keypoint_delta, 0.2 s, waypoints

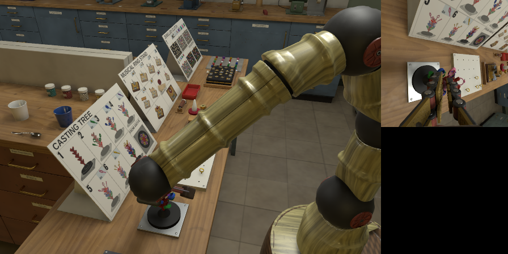R -96 582 586, -9 74 66, 20 -64 74, 7. Base. Camera 1594, 0 55 84, 100 0 0

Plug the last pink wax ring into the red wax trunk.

R500501503503499502500507493 B501500501
